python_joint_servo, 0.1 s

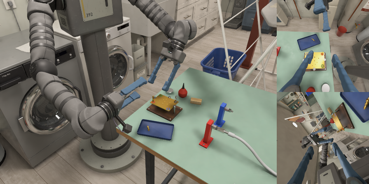R joints 49 26 -36 47 -92 120 -22, 589 -129 176, -22 97 -5, -37 -13 -92, 70. L joints 46 20 -41 91 -140 102 -73, 565 -1 131, 4 -62 -78, -100 -4 -1, 70. Camera 1124 -531 639, -65 49 -58, 62 78 -4
right.servo_j([0.863, 0.447, -0.631, 0.826, -1.599, 2.089, -0.384])
right.gripper.move(0.070)
left.servo_j([0.810, 0.354, -0.710, 1.590, -2.451, 1.786, -1.267])
left.gripper.move(0.070)

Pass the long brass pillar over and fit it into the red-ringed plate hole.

left.servo_j([0.831, 0.384, -0.682, 1.618, -2.436, 1.844, -1.282])
